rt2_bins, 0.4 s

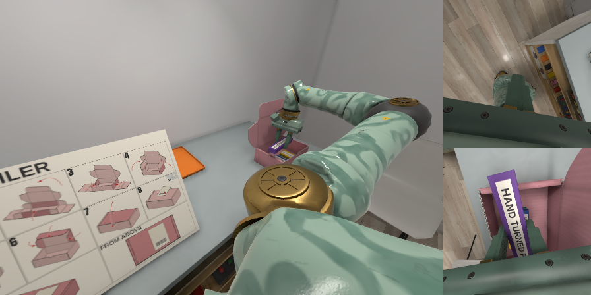R 81 -704 110, 4 2 -100, 88 -47 3, 31. L 396 236 158, 18 -1 -98, 27 -96 6, 0. Base. Head -73 31. Camera 160 -86 428, 26 -82 -51, -95 -30 0

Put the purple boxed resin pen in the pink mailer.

0 110 105 125 128 132 107 188 128 128 128 128 128 128 255 128 128 128 128 128
